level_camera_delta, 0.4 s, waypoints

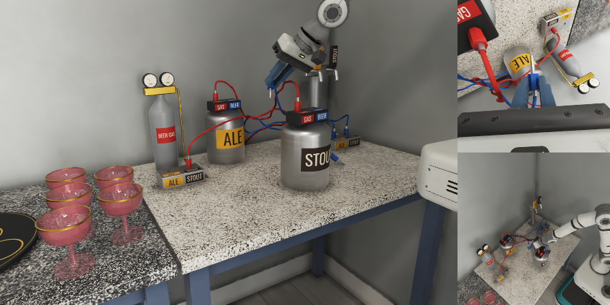R 115 87 877, -57 73 37, -81 -42 -41, 15. Camera 375, -1 31 95, 100 4 0

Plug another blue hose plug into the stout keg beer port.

R562462497533460511485
